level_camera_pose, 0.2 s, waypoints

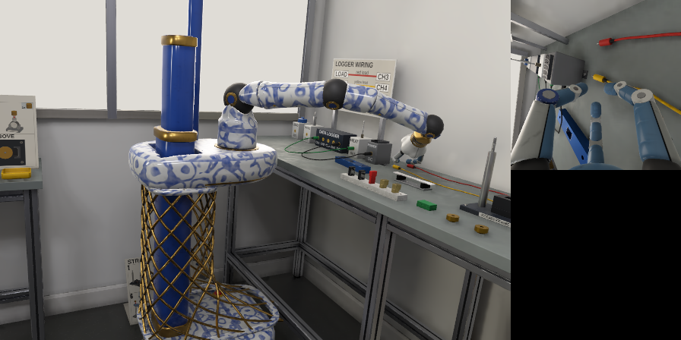R 572 282 1540, 1 57 82, -2 82 -57, 30, tips 0 -23 147, 20 12 146, -20 12 146. Base. Camera 1190, 2 23 97, 100 -7 0
R643570635501557582498582443030t500500500i500500500m500500500 B500500500

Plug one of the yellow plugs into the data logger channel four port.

R644573641501557582498582443029
